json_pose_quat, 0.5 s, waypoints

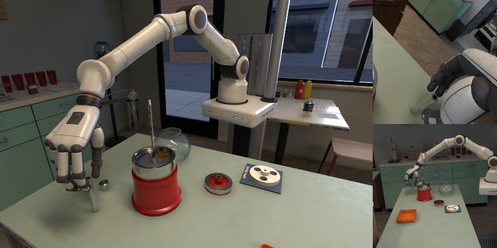R 850 9 112, 4 2 -100, 86 51 5, 36, tips 21 38 177, 33 95 178, 9 96 178, -14 58 90, -30 56 84. Base. Camera 1019 505 450, -70 -61 -38, -65 76 -1
{"arm": {"position": [0.850, 0.009, 0.112], "rotation": [0.014, 0.493, 0.870, 0.020], "gripper": 0.036, "thumb": [0.021, 0.038, 0.177], "index": [0.033, 0.095, 0.178], "middle": [0.009, 0.096, 0.178], "ring": [-0.014, 0.058, 0.090], "little": [-0.030, 0.056, 0.084]}, "base": [0.000, 0.000, 0.000]}

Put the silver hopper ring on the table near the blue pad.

{"arm": {"position": [0.823, 0.028, 0.172], "rotation": [-0.020, 0.480, 0.877, 0.030], "gripper": 0.099, "thumb": [0.022, 0.004, 0.177], "index": [0.033, 0.128, 0.178], "middle": [0.009, 0.129, 0.178], "ring": [-0.014, 0.057, 0.094]}}
